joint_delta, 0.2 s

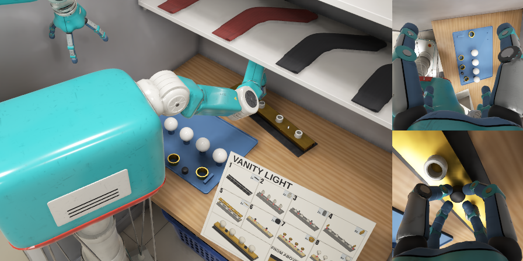R joints -2 54 35 60 43 -95 115, 220 -767 54, -1 -1 -100, -94 -33 1, 25, tips 0 -19 122, 19 0 122, 0 20 122, -19 0 122. L joints 154 22 -92 88 136 -67 -122, 272 -140 511, 32 -19 -93, 78 -50 37, 126, tips 0 73 123, 73 0 123, 0 -73 123, -73 0 123. Torso joints 558. Base. Camera -698 70 1157, 58 -36 -73, -51 -86 2

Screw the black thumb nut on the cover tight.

R482520471502542518283503t500498501i502500501m500502501r498500501 B500500500
